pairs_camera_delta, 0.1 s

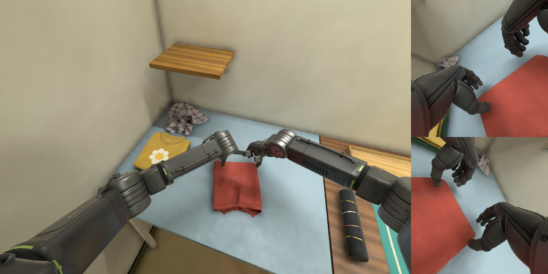R 193 93 739, 3 74 67, -35 -62 70, 40, tips 12 13 104, 17 65 105, 3 66 105, -11 66 102, -23 68 92. L 68 89 743, 0 74 67, -1 67 -74, 40, tips 12 -13 104, 18 -66 105, 3 -66 105, -10 -66 102, -23 -68 92. Base. Camera 646, 0 -69 -72

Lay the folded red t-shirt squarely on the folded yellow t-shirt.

R: position x=-6 y=+5 z=+9 rotation rx=+0.0 ry=+0.6 rz=+0.7 grip=+1 thumb thumb_x=+0 thumb_y=+0 thumb_z=+0 index index_x=+0 index_y=+0 index_z=+0 middle middle_x=+0 middle_y=+1 middle_z=+0 ring ring_x=+0 ring_y=+0 ring_z=+0 little little_x=+0 little_y=+1 little_z=+0 | L: position x=-5 y=+6 z=+6 rotation rx=-0.1 ry=+1.0 rz=+1.1 grip=-1 thumb thumb_x=+0 thumb_y=+0 thumb_z=+0 middle middle_x=+0 middle_y=+0 middle_z=+0 ring ring_x=+0 ring_y=+0 ring_z=+0 little little_x=+0 little_y=+0 little_z=+0 | base forward=+0 left=+0 turn_left=+0.0
